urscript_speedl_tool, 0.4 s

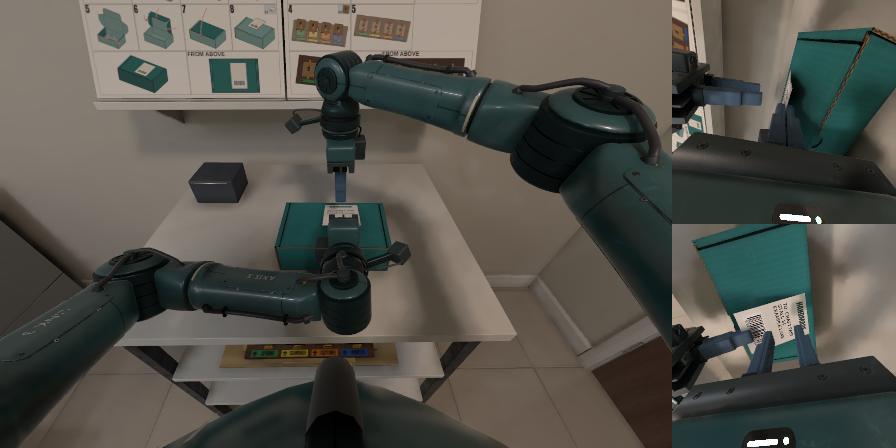R 9 293 429, 2 100 0, -1 0 100, 28. L 12 327 364, 0 27 96, 0 96 -27, 0. Base. Head 0 42. Camera 436, 0 67 74, 100 0 0

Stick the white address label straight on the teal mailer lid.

speedl(in_tool([-0.002, -0.004, 0.064, 0.00, 0.00, 0.03]), a=5) # right
rq_move(189) # right
speedl(in_tool([0.000, 0.041, -0.005, 0.00, 0.01, 0.00]), a=5) # left
rq_move(254) # left
set_base([0.000, 0.000, 0.000])
set_head([0.00, 0.00])
